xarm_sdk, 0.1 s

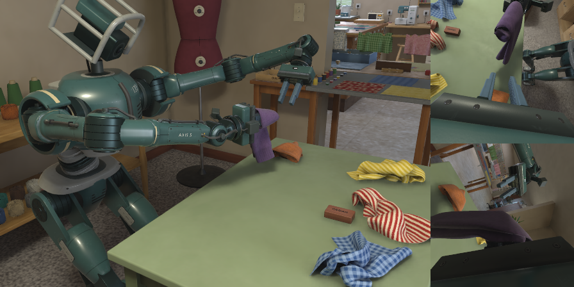R 521 192 1001, 29 96 1, 3 -2 100, 4. L 515 345 1016, -3 -66 -75, -100 5 0, 29. Base. Camera 1036 -873 1362, -51 78 -35, 84 54 -2
right.set_servo_cartesian([520.8, 192.3, 1000.7, 89.5, -1.8, 163.1])
right.set_gripper_position(29)
left.set_servo_cartesian([515.5, 345.4, 1016.3, 179.8, -41.2, -92.5])
left.set_gripper_position(223)
base.move(0.0, 0.0, 0.0)

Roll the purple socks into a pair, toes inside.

right.set_servo_cartesian([527.3, 192.1, 998.7, 89.5, -10.0, 161.6])
right.set_gripper_position(3)
left.set_servo_cartesian([515.7, 344.8, 1012.5, 179.4, -40.8, -92.3])
